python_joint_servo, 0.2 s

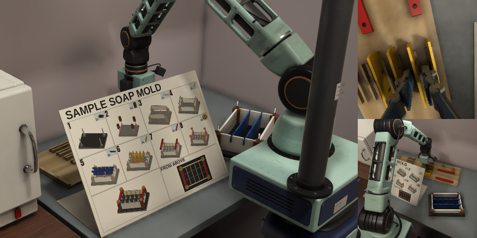R joints -14 48 -17 92 18 43 74, 569 14 50, -1 0 -100, -100 -7 1, 18. Torso joints 427. Base. Camera -543 996 796, 62 -65 -43, -71 -70 3
arm.servo_j([-0.237, 0.842, -0.296, 1.608, 0.322, 0.746, 1.298])
arm.gripper.move(0.018)
torso.move(0.427)
base.move(0.000, 0.000, 0.000)

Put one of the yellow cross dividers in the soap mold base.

arm.servo_j([-0.229, 0.841, -0.290, 1.611, 0.328, 0.742, 1.289])
arm.gripper.move(0.000)
